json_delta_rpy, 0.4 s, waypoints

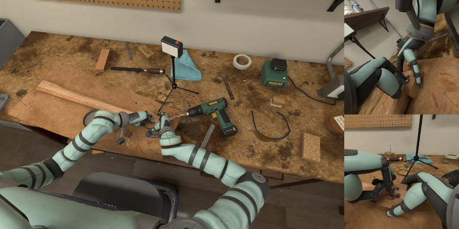R 422 -40 26, 17 69 -71, 97 -23 1, 67, tips 12 -2 105, 17 77 106, 3 77 106. L 407 -20 45, 16 -31 -94, -66 67 -33, 0, tips 18 -37 67, 14 -43 105, 5 -36 62. Base. Camera 119 -211 750, 44 12 -89, 20 -98 -4

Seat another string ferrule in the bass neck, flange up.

{"right": {"position": {"x": 0.3, "y": 0.4, "z": 0.0}, "rotation": {"roll": 0.0, "pitch": 0.5, "yaw": 0.2}, "grip": 0.65, "thumb": {"thumb_x": 3.4, "thumb_y": 26.5, "thumb_z": 0.0}, "index": {"index_x": -0.5, "index_y": -18.1, "index_z": 0.0}, "middle": {"middle_x": 0.4, "middle_y": -8.6, "middle_z": -0.7}}, "left": {"position": {"x": -1.2, "y": 5.9, "z": -2.0}, "rotation": {"roll": 0.2, "pitch": 0.1, "yaw": 0.0}, "thumb": {"thumb_x": 0.5, "thumb_y": -0.5, "thumb_z": 0.3}, "index": {"index_x": -0.3, "index_y": -1.6, "index_z": -0.6}, "middle": {"middle_x": 0.0, "middle_y": 0.0, "middle_z": -0.1}}, "base": {"forward": 0.5, "left": 0.7, "turn_left": 0.0}}
